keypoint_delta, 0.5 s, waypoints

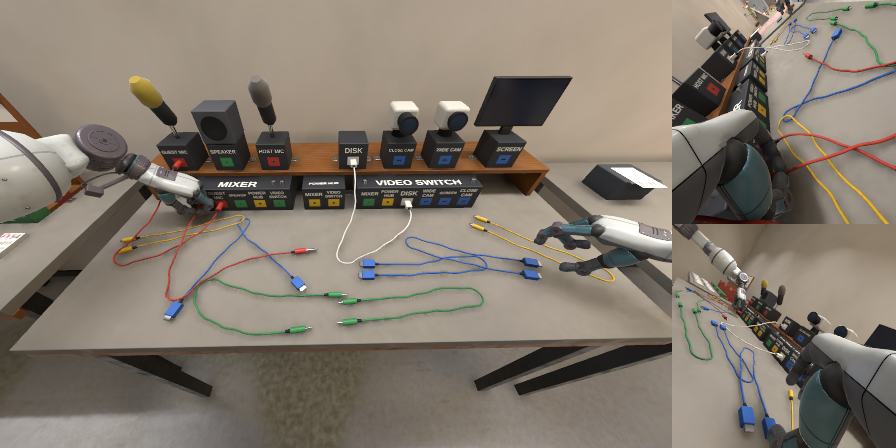R 502 415 318, -40 87 30, -69 -50 52, 40, tips 22 17 145, 22 100 147, 9 54 93. L -419 458 505, -2 99 13, -98 0 -19, 0, tips 24 -49 132, 27 -68 134, 9 -55 80. Base. Head 0 45. Camera 480, 0 71 71, 100 0 0

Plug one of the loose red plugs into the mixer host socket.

R499500501498498501504503496t500500500i500500500m500500500 L498501501492500497511500500t500512501i498489501m500501512 B500500500
